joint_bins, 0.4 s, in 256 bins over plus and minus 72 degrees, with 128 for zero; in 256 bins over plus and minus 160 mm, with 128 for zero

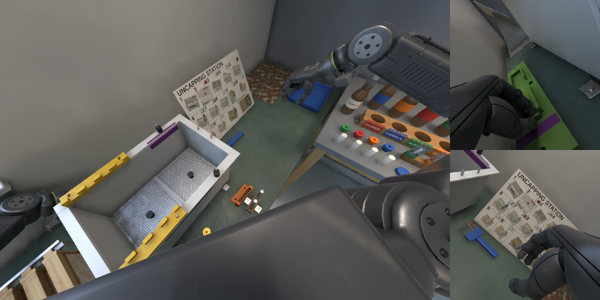R joints 104 94 -92 118 102 -64 -11, 423 -359 295, 0 0 -100, 82 58 0, 27, tips 12 19 104, 20 59 105, 5 59 105, -8 34 56, -18 33 50. L joints 21 72 -50 85 133 -43 -84, 437 359 20, 5 -21 -98, -55 81 -21, 1, tips 13 -32 104, 20 -46 105, 6 -46 105, -8 -33 49, -18 -33 44. Torso joints 682. Base. Head -19 57. Camera 118 -23 613, 51 -18 -84, -33 -94 0

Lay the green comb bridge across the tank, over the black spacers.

128 128 128 128 128 128 128 87 128 128 128 128 128 128 128 128 128 128 128 128 128 128 128 112 137 137 126 145 128 104 0 128 128 128 128 128 128 128 129 127 127 127 127 128 127 127 128 128 128 128 128 128
